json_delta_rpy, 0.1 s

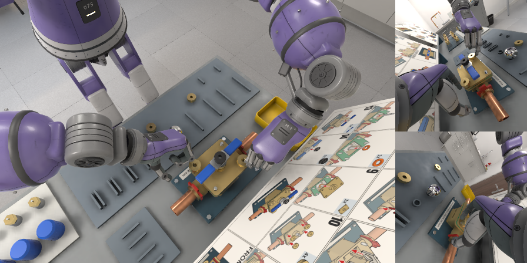R 484 -77 98, 41 1 -91, -3 100 0, 32, tips 15 14 124, 17 78 125, 6 43 74, -10 40 66. L 589 77 101, -1 0 -100, -2 100 0, 29, tips 15 -14 124, 14 -74 124, 6 -43 74, -10 -41 66. Base. Camera 655 -160 605, -37 30 -88, 66 75 -2

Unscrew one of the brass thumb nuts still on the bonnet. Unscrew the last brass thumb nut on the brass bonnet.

{"right": {"position": {"x": 1.3, "y": 12.1, "z": 0.2}, "grip": 0.28}, "left": {"position": {"x": -1.4, "y": -12.3, "z": -0.1}, "grip": 0.28, "index": {"index_x": 0.3, "index_y": -3.0, "index_z": 0.6}}}
